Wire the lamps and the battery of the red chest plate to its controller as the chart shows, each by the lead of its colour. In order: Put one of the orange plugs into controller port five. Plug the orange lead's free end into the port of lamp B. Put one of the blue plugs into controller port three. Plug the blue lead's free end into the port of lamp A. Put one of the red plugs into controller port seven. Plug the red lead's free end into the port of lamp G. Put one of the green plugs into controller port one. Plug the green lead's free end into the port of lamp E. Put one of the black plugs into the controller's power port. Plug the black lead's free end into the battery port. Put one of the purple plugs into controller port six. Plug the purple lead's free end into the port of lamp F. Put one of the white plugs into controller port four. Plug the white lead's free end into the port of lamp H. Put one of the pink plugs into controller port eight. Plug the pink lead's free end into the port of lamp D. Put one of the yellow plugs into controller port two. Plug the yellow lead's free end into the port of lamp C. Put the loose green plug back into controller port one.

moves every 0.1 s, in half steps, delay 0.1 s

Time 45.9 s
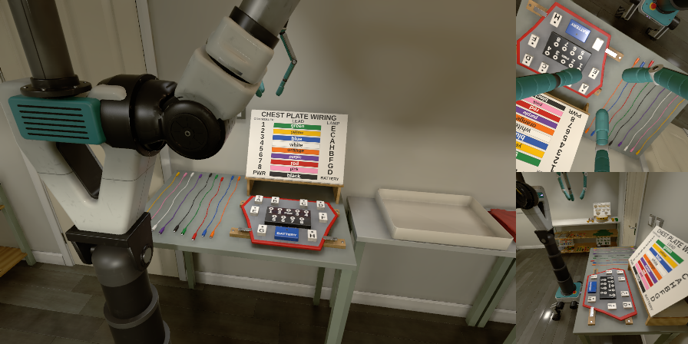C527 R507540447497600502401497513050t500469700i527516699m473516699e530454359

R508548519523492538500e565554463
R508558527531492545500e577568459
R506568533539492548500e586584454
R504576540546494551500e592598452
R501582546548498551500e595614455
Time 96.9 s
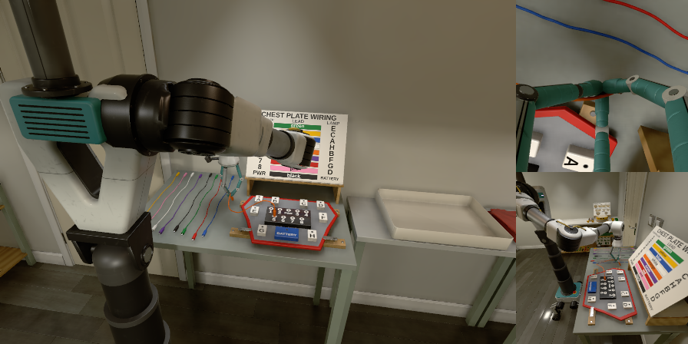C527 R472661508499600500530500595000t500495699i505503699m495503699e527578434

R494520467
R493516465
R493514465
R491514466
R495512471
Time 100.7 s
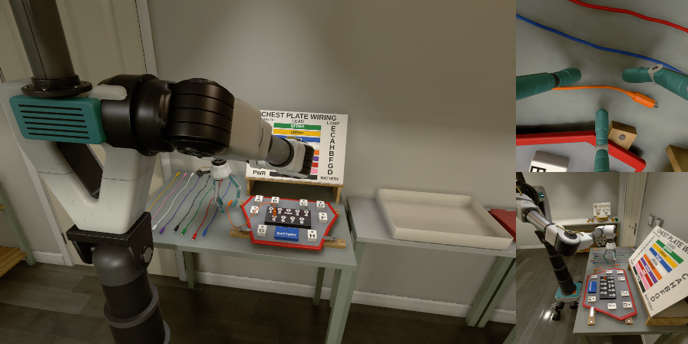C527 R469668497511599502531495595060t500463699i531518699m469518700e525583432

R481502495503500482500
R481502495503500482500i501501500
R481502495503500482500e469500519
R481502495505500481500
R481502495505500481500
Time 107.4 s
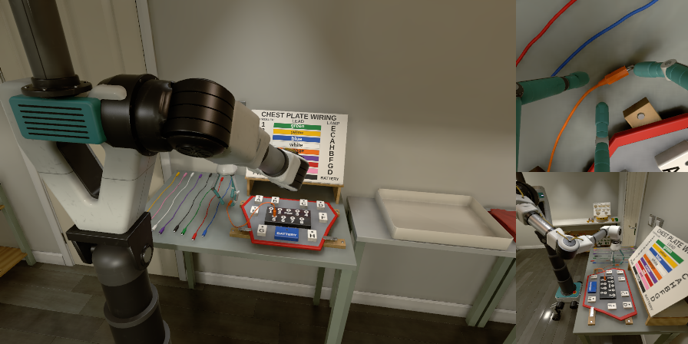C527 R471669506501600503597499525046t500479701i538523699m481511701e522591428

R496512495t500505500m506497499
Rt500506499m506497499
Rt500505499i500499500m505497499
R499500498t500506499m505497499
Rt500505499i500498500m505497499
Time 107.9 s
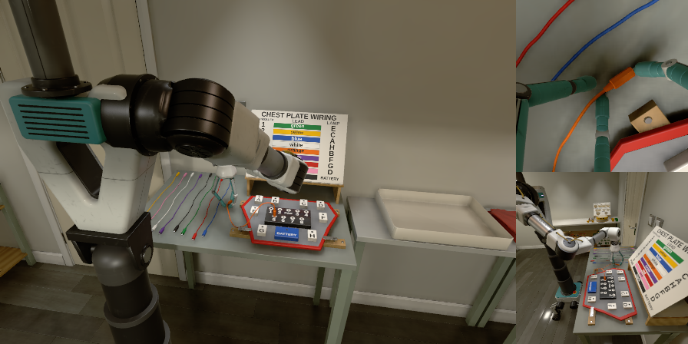C527 R470671506501600503597498524033t500488700i539523699m490506700e522592428

R499498496509500498500t500505500i499498501
R498494494519500495500
R497490490531500491500i498499500m501499500
R496486488538502487500i498500500
R496482488546502487500i500501499
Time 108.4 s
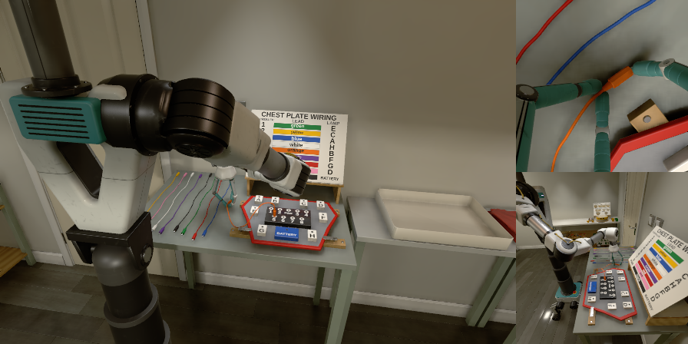C527 R471670506504599514597493524025t500493700i538521700m494504699e525594423

R493480488548500487500e533518451
R493480488548500487500
R493480488546500487500
R494484492533500489500
R495490494
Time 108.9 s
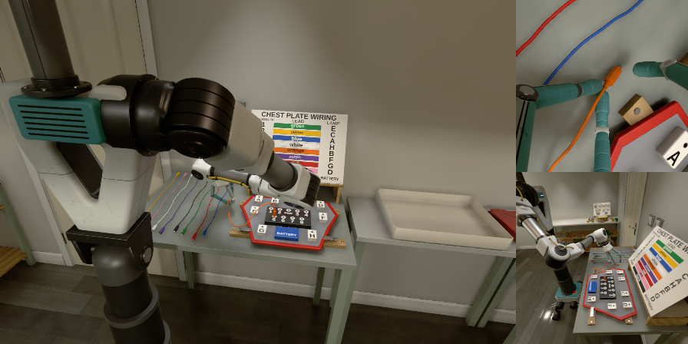C527 R471666506513589543596477518026t500493700i538522699m494504700e530598414

hold
hold
hold
hold
hold
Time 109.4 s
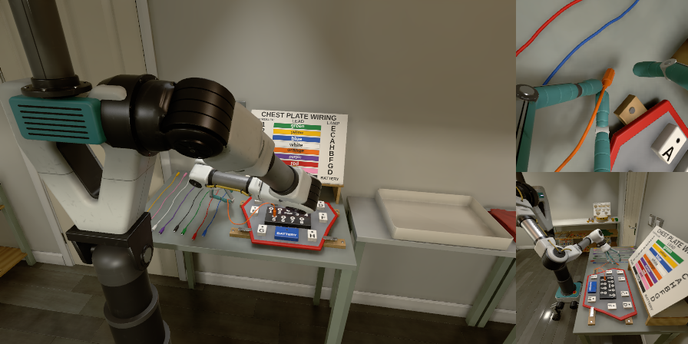C527 R470665506515587548595475517026t500493700i538522699m494504700e530598413

hold
Ri495498501
Ri497498502
Ri497498502
Ri497498502
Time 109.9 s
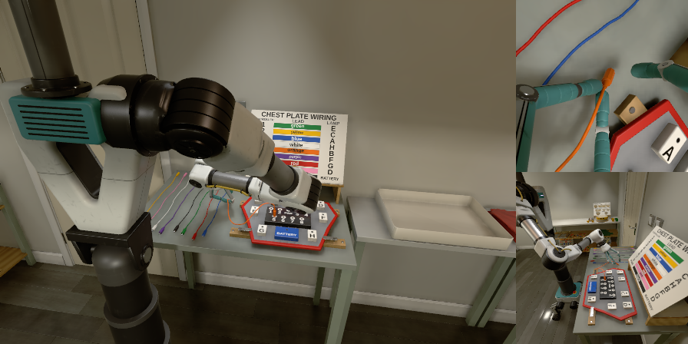C527 R470665506515587548595475517023t500493700i535520701m494504700e530598413

Ri495497501
Ri495497500
Ri494497500
Ri494497500
Ri494497500
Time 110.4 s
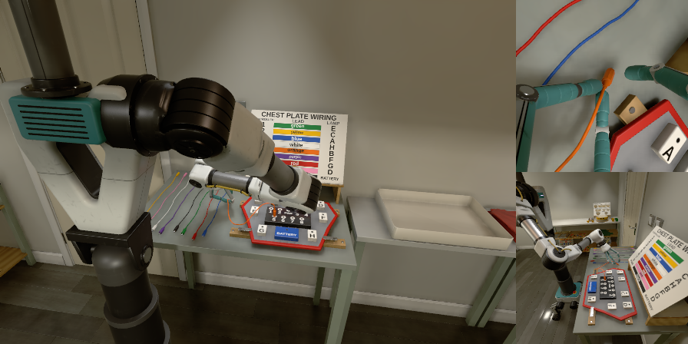C527 R470665506515587548595475517018t500493700i528516702m494504700e530598413

Ri494497500
Ri494497500
Ri494496500
Ri494496499
Ri494496499
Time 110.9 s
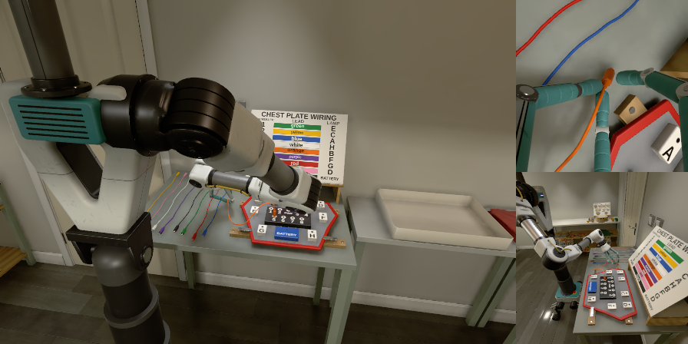C527 R470665506515587548595475517011t500493700i519511702m494504700e530598413

Ri494496499
Ri494497499
Ri494497499
Ri494497499
Ri495497499
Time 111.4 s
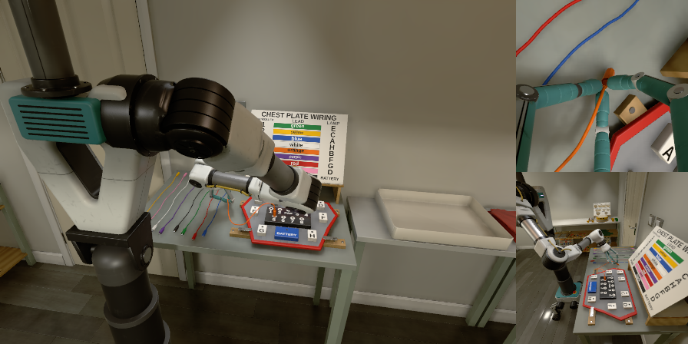C527 R470665506515587548595475517004t500493700i510506700m494504700e530598413

Ri495497499
Rt500501499i494496499
hold
R499488498i494496498
R500476497500498500500t500502499
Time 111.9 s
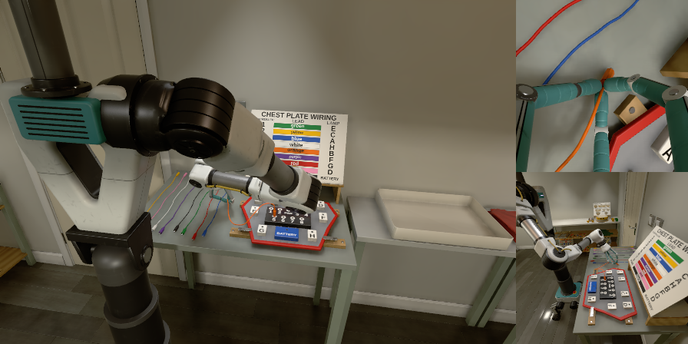C527 R470665506515587548595475517003t500493700i507504701m493503700e530598413

R507452499497494500500t500503499
R520428499492488496500t500504499i495496498e534458514
R538398503485480494500m502500500e549434523
R555376505480470491500e560412527
R568362505474464490500e566400524
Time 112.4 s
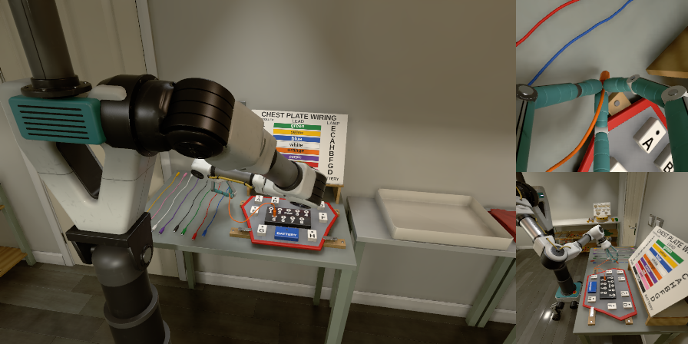C527 R474654506513588545593474525002t500494699i507504701m493503700e536590416

R575360504470458488500e563394521
R582374504469452487500e558396515
R591398505468446485500
R599430505466440486500
R609454508463434486500
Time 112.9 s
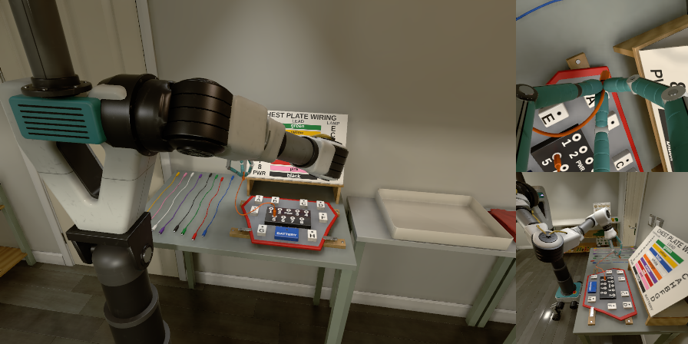C527 R490631506510595530578474557002t500494699i507504701m493503700e547571419

R613472507464430487500
R614482509466428489500
R605500506470434491500
R593518505475442492500
R568550502484460490500
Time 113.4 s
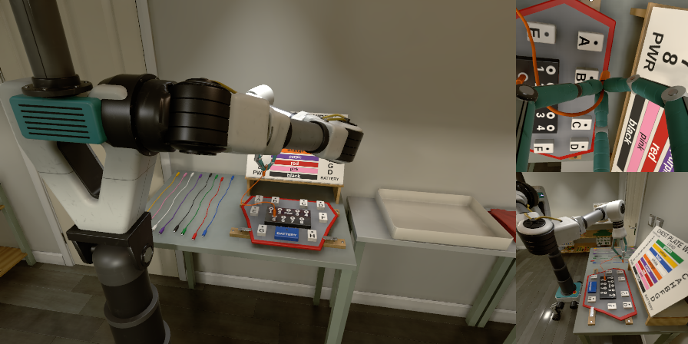C527 R512627507507599511542487590002t500494699i507504701m493503700e552561418

R546574499494476489500e501514492
R525588496500490490500e498526488
R510584497504496492500e497530487
R503566498505498493500e495526491
R498548497
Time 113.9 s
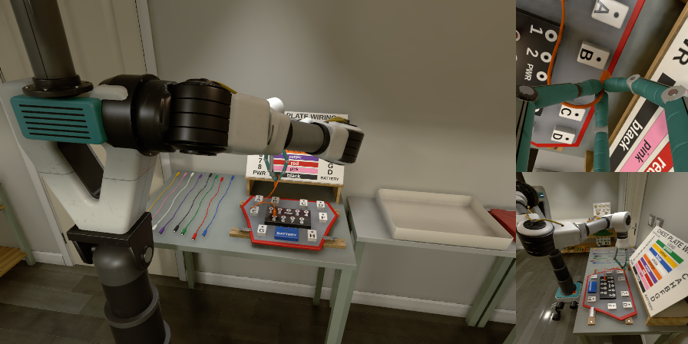C527 R521642507512599509528488595002t500494699i507504701m493503700e551565417

R498526497
hold
hold
hold
hold
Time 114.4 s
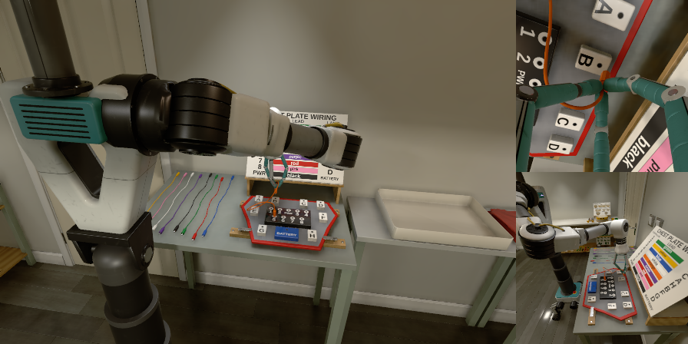C527 R521647507513599510527487595002t500494699i507504701m493503700e551567417

R497502502492502499500
R498508504483502498500
R495512507475502497500
R497512505473502496500
R495508504479502496500
R497502500
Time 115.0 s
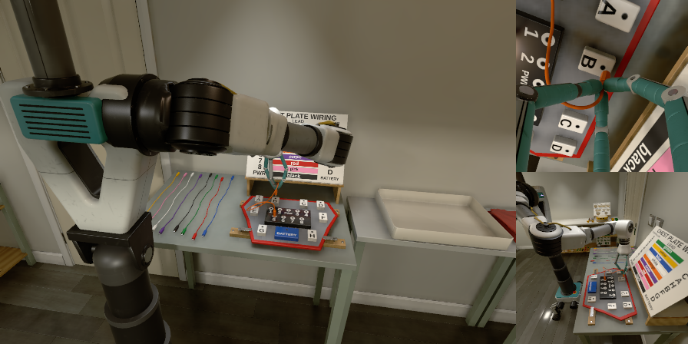C527 R521649507514599497528498596002t500494699i507504701m493503700e544567425

hold
hold
hold
hold
R496498498
R496500498501500502500
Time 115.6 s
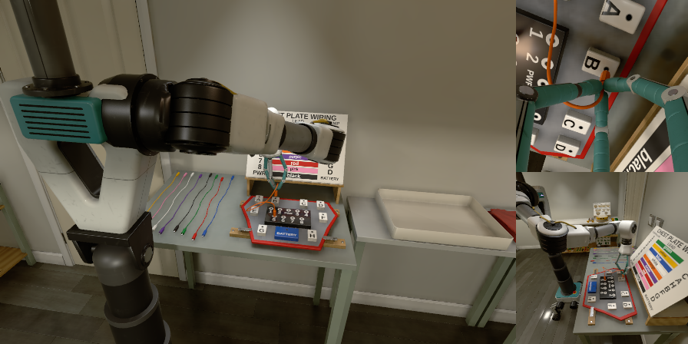C527 R521649507515599494529502596002t500494699i507504701m493503700e543567426

R496504498
R499506498
R500508497502500503500
R503510498502500506500
R505510496506500513500
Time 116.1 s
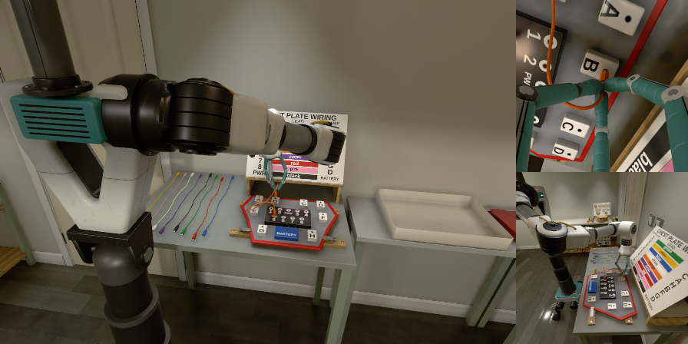C527 R521651507513599495529501596002t500494699i507504700m493503700e544568425

R506512495508500519500
R505512493509500521500
R502512493508500519500t500499501i498499499
R501510494506500513500i498498498m504499498
Rt500499501m506499498
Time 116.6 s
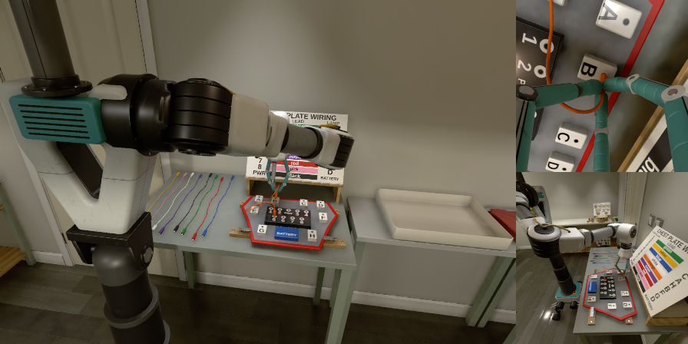C527 R521653507502600500529500596004t500493700i507503700m492504700e548569420

Rm507499498
Rt500502499m508499498
Ri497498499
hold
hold
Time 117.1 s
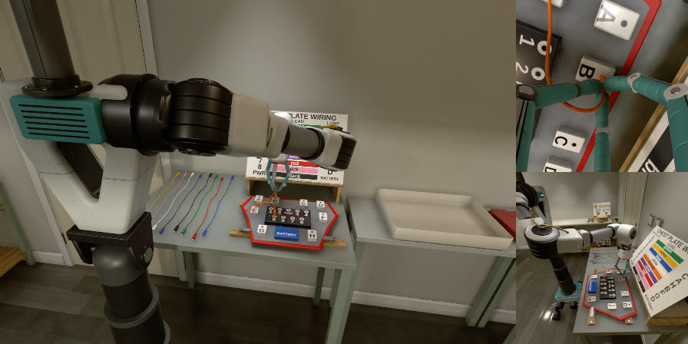C527 R521653507500600501528499596003t500493700i509503699m494504700e548569419

R499502496
R499504496
R499508496
R499510496
R499512496
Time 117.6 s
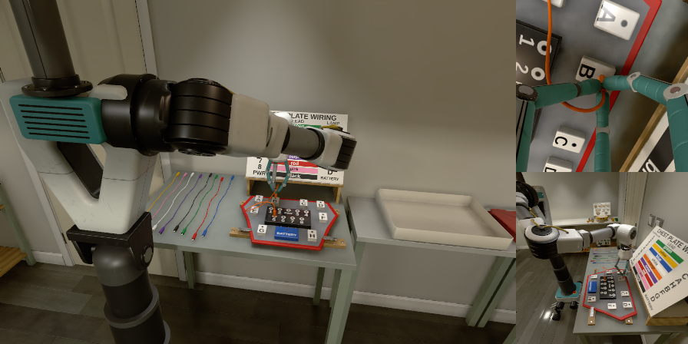C527 R521653507500600501528499596003t500493700i509502699m494504700e548569419

R498514494
R499516493
R499518493
R499520493t500502499
R501520494t500503499m505498499
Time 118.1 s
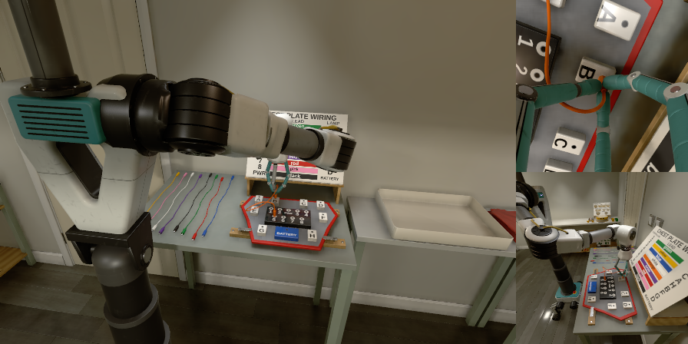C527 R521654507500600501528499596003t500493699i509502699m495505699e548569419

R499520496m502499500
Rt500504499
R496508495i496500499
R498506497
R498502497
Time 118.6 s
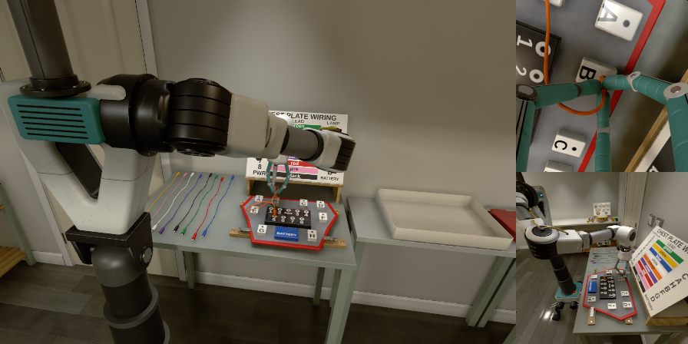C527 R521655506500600501528499596003t500493699i509502699m494505699e548570419

R499500498
hold
Rt500500501
hold
Rt500501500
hold
Rt500503498i497500499
Rt500502499m502499500
Rt500501500i499500500m501500500
R498500497t500499501i501500500m499500500
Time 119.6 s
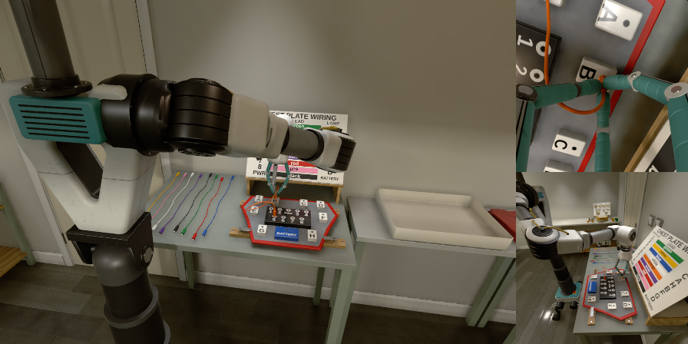C527 R521655507500600501528499596005t500492700i510502699m494505700e548570419

R498490497t500498500i501501500m499501500
R498476497t500497500i502501500m498501500
R498442497t500497500i502502500m498501500e512472503
R495406497t500493500i505503500m495502500
R485380491500498500500t500490500i509507500m491504500
R471372480500492500500t500486500i512509501m487506500
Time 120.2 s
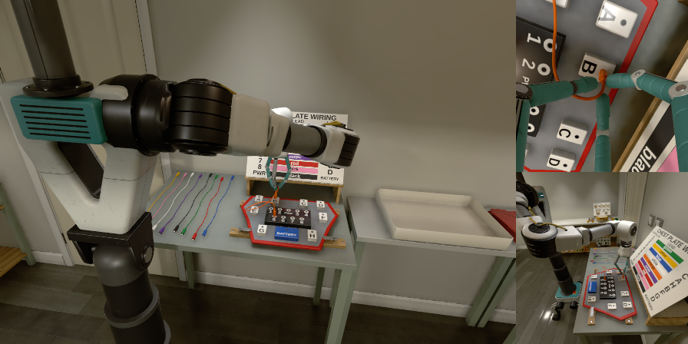C527 R521644506500600501528499596019t500484700i516506699m488508700e550565418

R449392464497472500500t500485500i514511501m485508500
R427420451497448500500i509507500
R410454441497420500500i503503500
R400478436497398500500
R398492433497386500500e501494502
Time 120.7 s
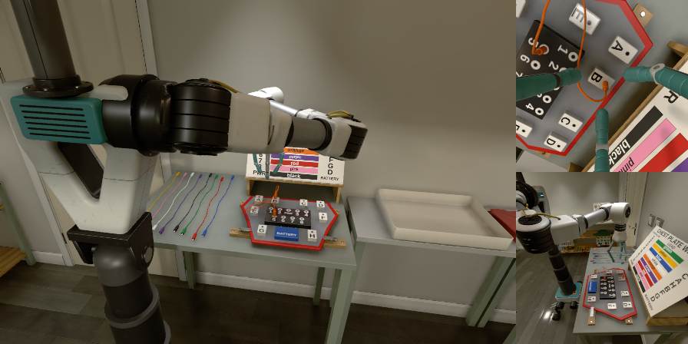C527 R508629498500600500492500600050t500469700i528516700m473516700e553560418

R397498431497378500500
R397500431498376501500
R394502431497376502500
R394504431497378502500
R395512433497382502500
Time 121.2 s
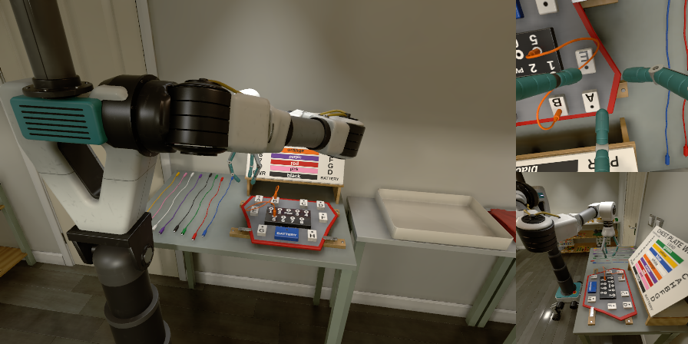C527 R488629484500600499420501560050t500469700i527516700m473516700e551560420

R398534433498392501500
R402562435498404501500e474530518
R402592435498418501500
R405612438498430501500
R405624438498436501500
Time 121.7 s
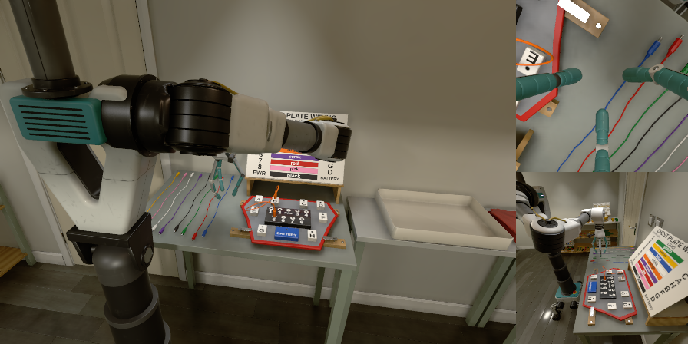C527 R468642472501600498400501500050t500469700i527516700m473516700e545567424

R409624440500440503500
R422608447500450503500
R438584457500460503500
R460552473
R479526486501486502500
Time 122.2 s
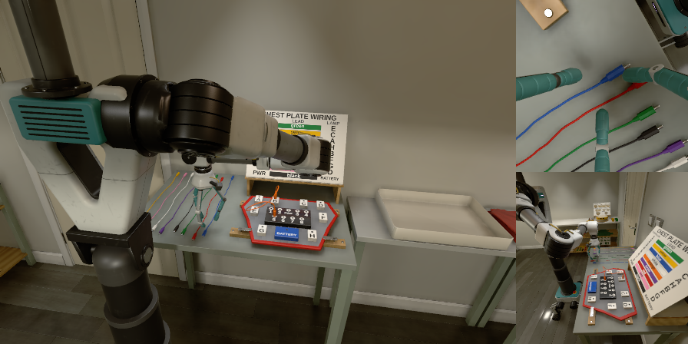C527 R454662463500600497406499467050t500469700i527516700m473516700e536579426

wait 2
R498498497500500500500
hold
Rt500501500i502501500m501499500
hold
Ri502501500
Ri502501500
Rt500501500i502501500m501499500
